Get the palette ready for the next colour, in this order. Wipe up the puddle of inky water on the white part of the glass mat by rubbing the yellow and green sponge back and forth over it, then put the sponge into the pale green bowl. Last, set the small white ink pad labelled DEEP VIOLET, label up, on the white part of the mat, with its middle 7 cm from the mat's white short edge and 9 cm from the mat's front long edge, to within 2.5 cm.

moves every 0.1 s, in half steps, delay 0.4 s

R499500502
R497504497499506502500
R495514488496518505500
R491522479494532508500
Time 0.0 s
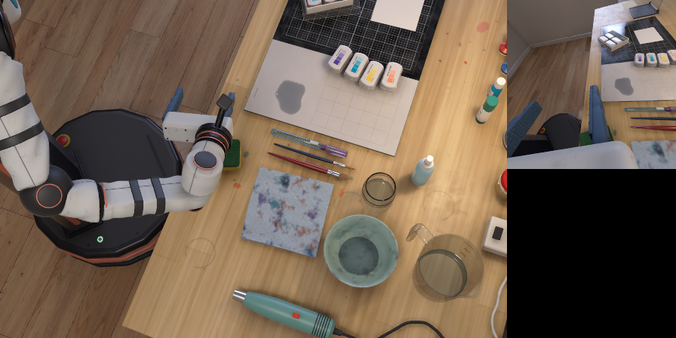C570 R463787387515544588599496486096e393743324

R488528471491542511500
R487534466488548514500
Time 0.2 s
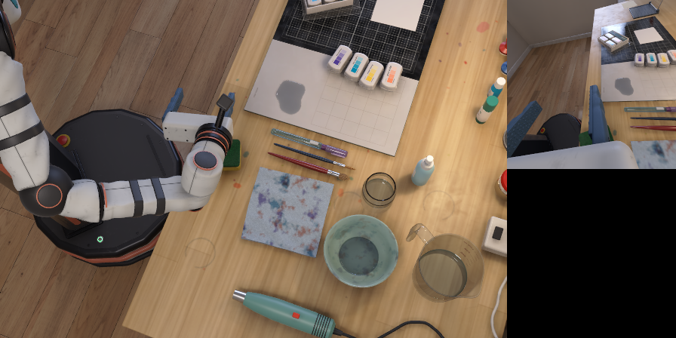C570 R463787386515544588599496486096e393743324

R487536466487550515500
R487538466486552517500
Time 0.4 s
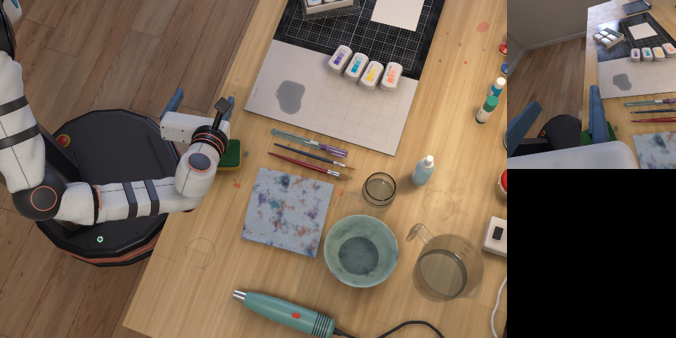C570 R463789384522547586597498476096e391742322

R487538466484554518500
R487536466484554518500
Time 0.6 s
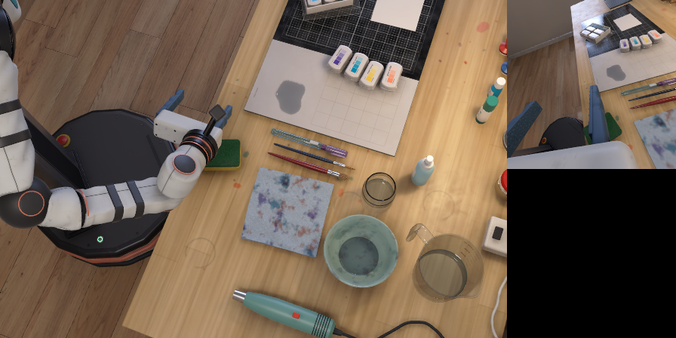C570 R461792381534551579592501460096e388736318

R486534467486552520500
R487534468488550521500
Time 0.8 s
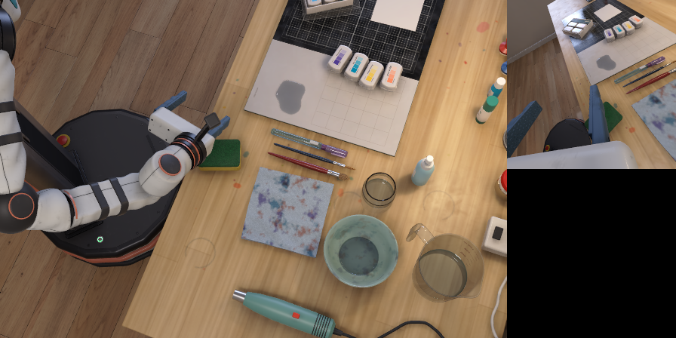C570 R460796377545557569582504443096e385731314

R486538473485550524500
R490538478485550527500
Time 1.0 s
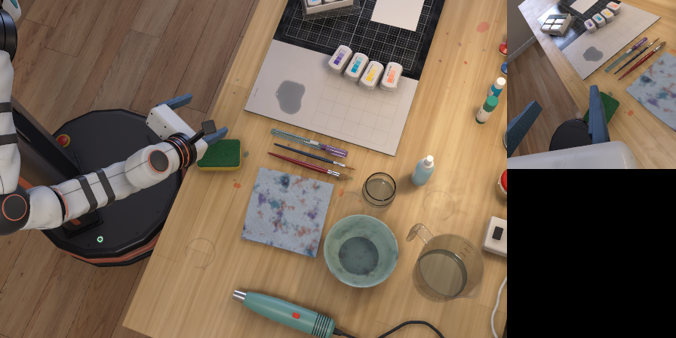C570 R459801373554564555568506427096e383729313

R493538484487548528500
R495536488486542525500
